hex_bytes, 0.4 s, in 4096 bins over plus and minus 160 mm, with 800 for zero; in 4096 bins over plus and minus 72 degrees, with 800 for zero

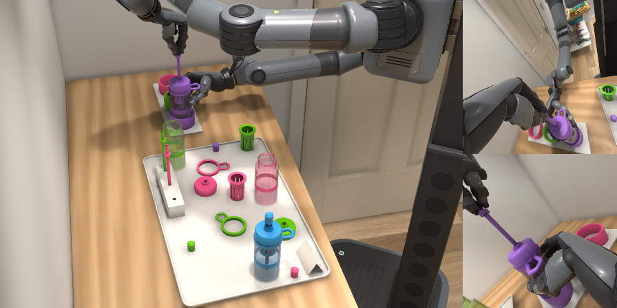R -142 1094 1562, -57 26 -78, -81 0 59, 50, tips 17 13 123, 27 80 124, 6 80 125, -14 43 57. L -145 927 1555, 6 100 0, -68 4 -73, 0, tips 17 -38 124, 24 -53 126, 6 -52 125, -13 -41 60. Camera 1183, 0 64 77, 100 0 0

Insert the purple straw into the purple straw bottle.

800800800800800800A077EF80380A8008008008008008008008008007F88078B4800800800FFF800800800800800800800800800800800800
